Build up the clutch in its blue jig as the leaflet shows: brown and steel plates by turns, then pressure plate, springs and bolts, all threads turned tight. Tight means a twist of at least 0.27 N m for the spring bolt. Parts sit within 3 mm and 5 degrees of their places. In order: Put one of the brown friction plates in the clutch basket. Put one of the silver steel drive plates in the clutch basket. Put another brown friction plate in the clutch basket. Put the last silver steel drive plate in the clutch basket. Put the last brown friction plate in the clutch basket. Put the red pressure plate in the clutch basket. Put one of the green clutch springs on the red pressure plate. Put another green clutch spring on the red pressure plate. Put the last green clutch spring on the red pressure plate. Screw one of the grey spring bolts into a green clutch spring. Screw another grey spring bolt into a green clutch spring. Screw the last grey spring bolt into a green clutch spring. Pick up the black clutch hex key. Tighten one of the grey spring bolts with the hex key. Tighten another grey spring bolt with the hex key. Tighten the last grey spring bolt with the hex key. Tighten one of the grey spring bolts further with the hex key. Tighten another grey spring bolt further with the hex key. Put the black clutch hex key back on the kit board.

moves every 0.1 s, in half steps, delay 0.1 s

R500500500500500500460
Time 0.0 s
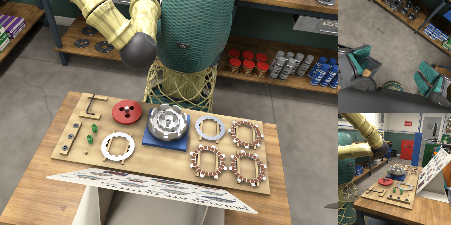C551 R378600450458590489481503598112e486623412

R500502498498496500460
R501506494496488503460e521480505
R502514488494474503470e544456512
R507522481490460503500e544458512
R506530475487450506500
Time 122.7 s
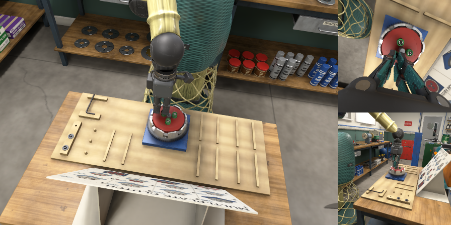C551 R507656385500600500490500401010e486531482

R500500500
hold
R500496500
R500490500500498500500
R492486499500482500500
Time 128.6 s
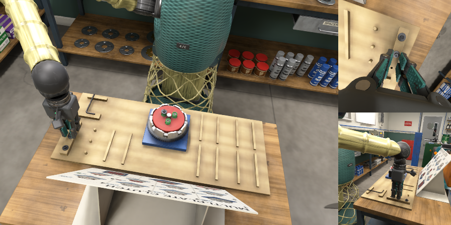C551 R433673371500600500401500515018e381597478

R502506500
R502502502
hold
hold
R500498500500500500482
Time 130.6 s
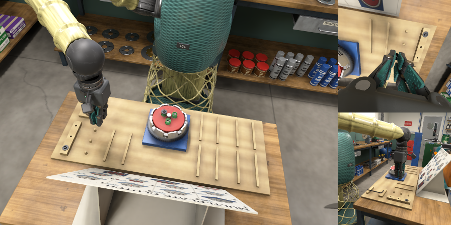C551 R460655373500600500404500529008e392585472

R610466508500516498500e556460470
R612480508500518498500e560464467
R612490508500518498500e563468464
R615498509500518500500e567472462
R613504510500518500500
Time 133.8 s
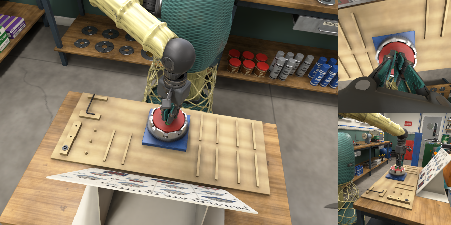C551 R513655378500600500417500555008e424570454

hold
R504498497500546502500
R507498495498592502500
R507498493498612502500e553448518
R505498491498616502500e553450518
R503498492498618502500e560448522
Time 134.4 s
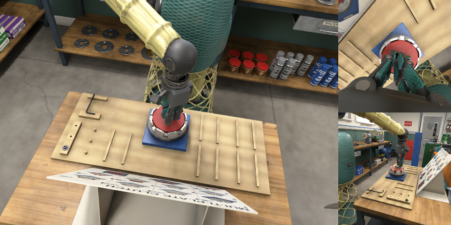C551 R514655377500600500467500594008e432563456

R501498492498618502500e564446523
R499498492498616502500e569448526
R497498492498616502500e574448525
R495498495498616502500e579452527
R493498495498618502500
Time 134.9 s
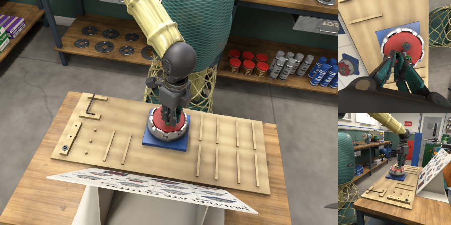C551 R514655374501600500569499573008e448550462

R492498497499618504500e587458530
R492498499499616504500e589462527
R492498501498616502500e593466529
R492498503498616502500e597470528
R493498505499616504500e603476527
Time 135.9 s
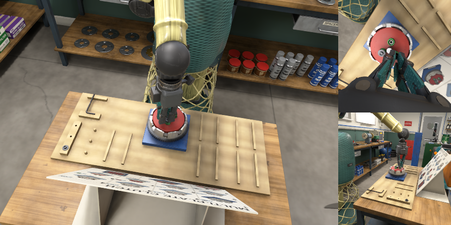C551 R510655375500600499521499402008e497535477

R501496508500576502500e521500507
R501498504500540500500
hold
hold
R500498502500500500510
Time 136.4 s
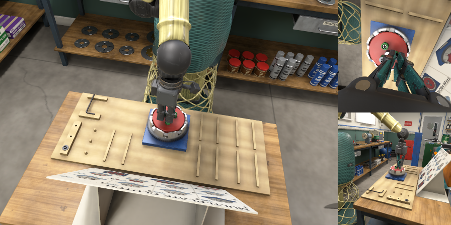C551 R510655376499600500477500403008e505535479

R500498502500500500509
hold
R500500500
R500500500500496500500
R500498498500462500500
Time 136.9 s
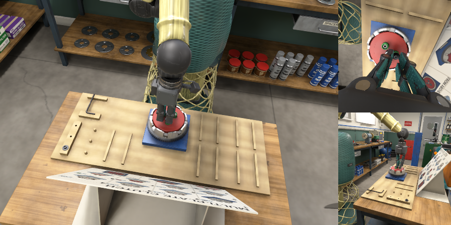C551 R510655377499600500477500403017e505535479

R501498494502418500500
R499500490502394498500e396502477
R501500490502388498500e391508474
R505500493502388500500e397512475
R507500495502388500500
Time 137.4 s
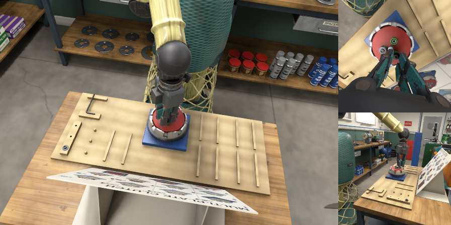C551 R510655375500600500555500417017e486535475

R507500495502388500500
R507500495502388498500
R510500499502390498500e411534473
R510500501502390500500e413538472
R508502503502388500500
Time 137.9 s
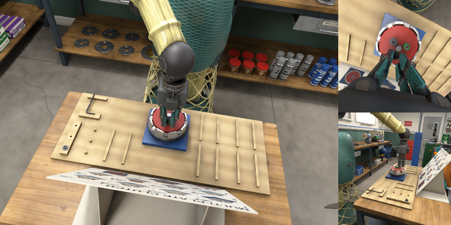C551 R512654374499600500600501506017e462542467

R508502503502388498500
R509500505502388498500e429546474
R507500507500388500500e434548475
R505500507500388500500e438548477
R503500508502388500500e442550476
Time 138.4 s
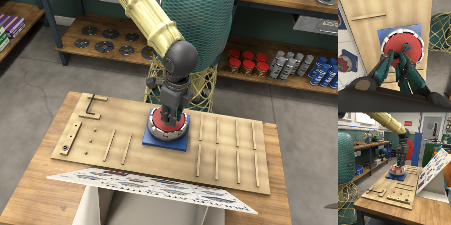C551 R514655375499600500544501590017e442554460

R501500508502390500500e446550478
R501502508502390500500e448552479
R499502508502388500500e452552479
R497502508502390500500e457550482
R497502507502426500500
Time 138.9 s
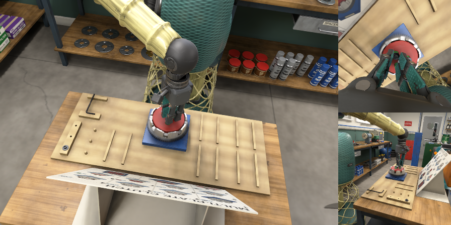C551 R514655377499600500445500584017e428567454

R500502502502470500500
hold
R502500500
R500500500500502500483
hold
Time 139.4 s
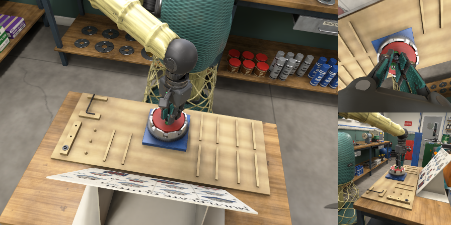C551 R514655378499600500427499569017e424572453

hold
hold
R502498500500502500500
R502498498500536500500
R503500495498582500500e526464512
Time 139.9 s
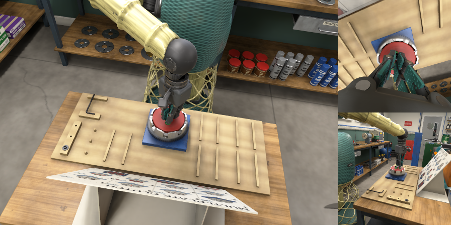C551 R514655378499600500430499572008e425571453

R503500493498608500500
R503500492498612500500
R501500492498612502500e552450523
R499500492498612502500e554452522
R497500492498612502500e558450524
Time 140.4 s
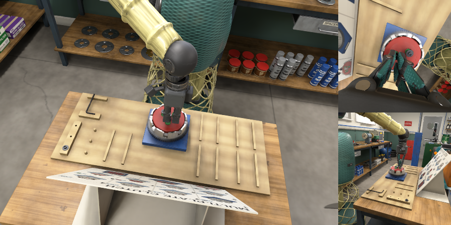C551 R514655376500600500521500598008e435560457

R495500495498614502500e564448525
R493498495498612502500
R492498497498612502500
R492498499500612502500e577456527
R492498501501612504500e579460527
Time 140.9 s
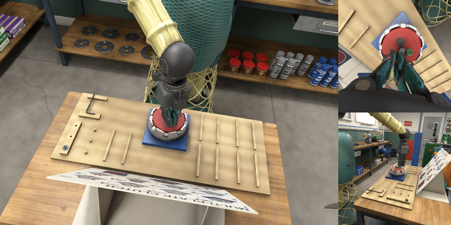C551 R513655374501600500595499530008e451547464

R490498503501612504500e583462528
R491498505498612502500e589464529
R493498507498612502500e593468531
R493498509501612504500e599474528
R495498509501612504500
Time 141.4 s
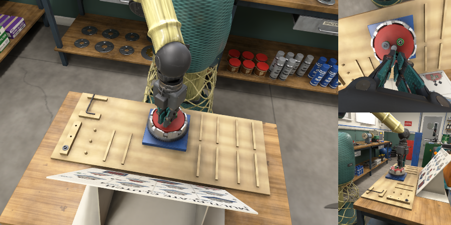C551 R511655374501600499574499432008e472538471

R496498511500612502500
R497498510500610502500
R499498510500608502500e604498521
R501498508501574504500e573500516
R501498504501530504500e533502507
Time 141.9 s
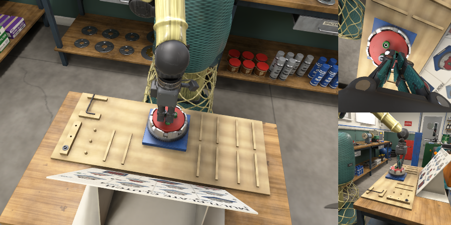C551 R510655376501600500482500402008e499535478

hold
R498498502500500500500
R498498502500500500510
R498498502500498500509
R500498502
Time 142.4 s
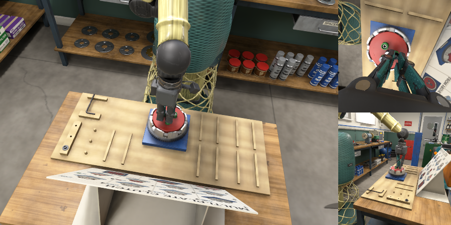C551 R510655377499600500476500403017e503535479

hold
R502500500500498500500
R501500496502462500500
R501498494502418500500
R499500492502394500500
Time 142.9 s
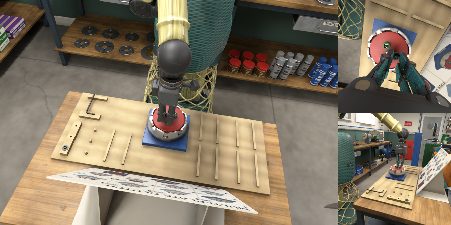C551 R510655376499600500496500400017e500535478

R501500492502388498500
R505500491500388498500e395514473
R505500493500388500500e397520473
R507500495502388500500
R510500497502388500500
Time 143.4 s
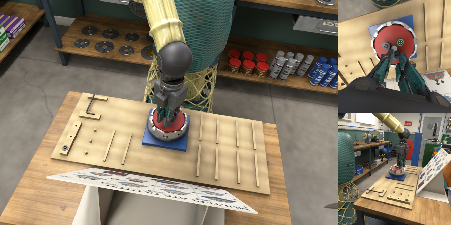C551 R511655374499600500584501446017e474537472

R510502499502388498500
R508502501502388498500e415538472
R507500503502390500500e419542471
R508500503500390500500
R511500504502388500500
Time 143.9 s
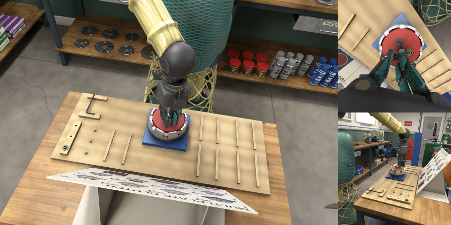C551 R513655374499600500589501546017e452547464

R507500507502388500500e433550473
R505502507502388498500e434552475
R503502508502388498500e440552476
R503500508502388500500e446550478
R501500508502388500500e450550479
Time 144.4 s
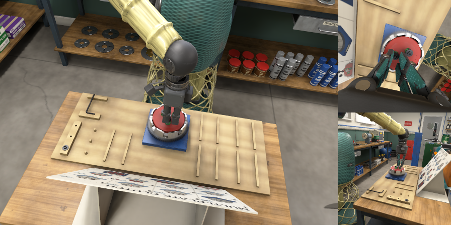C551 R514655376500600500505500600017e435560457

R497502508502388500500e453550481
R495502509502392500500e457550482
R499502506500426500500e472534490
R502500502500470500500
hold
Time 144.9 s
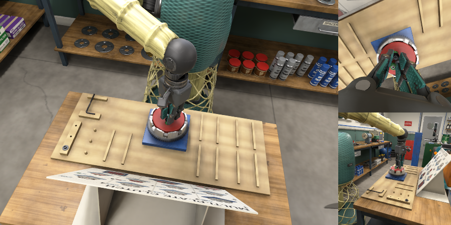C551 R514655378499600500428500569017e424572453

hold
R500502500500500500483
hold
hold
hold
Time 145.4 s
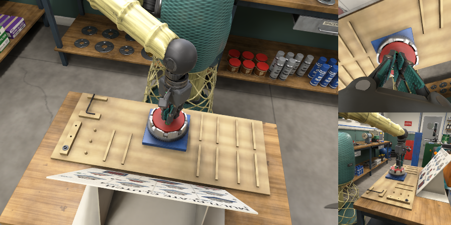C551 R514655378499600500427499569008e424572452

R500498500500504498500
R502498498500538498500
R503500495500582500500e530464512
R503500493500606502500
R503500492498612502500e547448519
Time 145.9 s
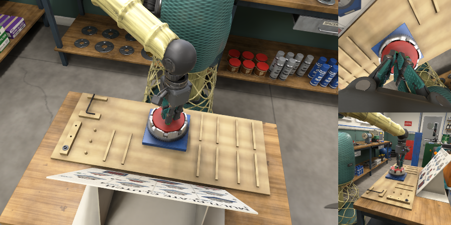C551 R514655377501600500460500591008e426569454

R501500492498612502500e549450519
R499500492498612502500e556450522
R495500495498612502500e558448524
R495500495498614502500
R493500497500614502500
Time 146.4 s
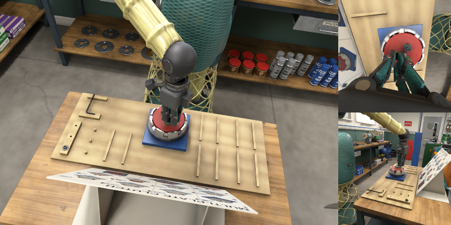C551 R514655375501600500559500581008e440556459

R492500497500612502500e571456526
R492500499501612504500e573458526
R490500501501612504500e579458527
R490500503500612502500e585458530
R491500505500612502500e589464529
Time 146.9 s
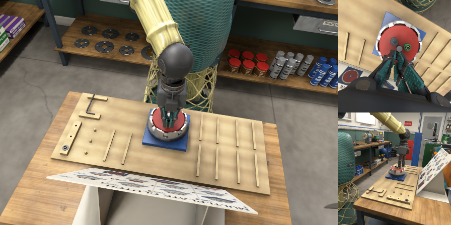C551 R512655374501600500599499489008e458544466

R493500507501612504500e593468529
R493498509501610504500e599472528
R496498511501610504500e603476527
R496498511501612504500e605484527
R498498512501612504500e607490525
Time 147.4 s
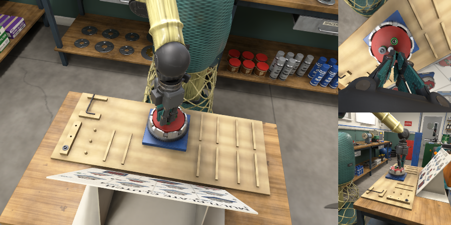C551 R510655375501600500540500408008e481536473

R500498512500610502500
R501498508500574502500
R501498504500530502500
hold
hold
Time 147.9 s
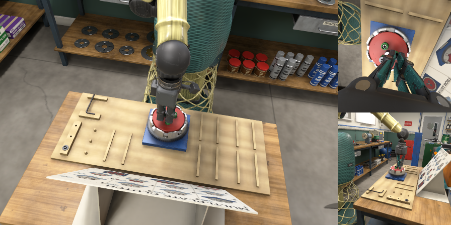C551 R510656376500600500476500403008e502535478

R500498502500498500510
R500498502500498500509
hold
hold
R500500500500484500500
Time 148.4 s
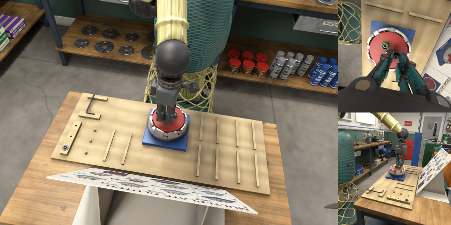C551 R510655377500600500477500403017e502535478

R499500496502440500500
R499500492502404500500
R501500490502390500500e398508477
R505500491500388500500e395514475
R507500493500388498500
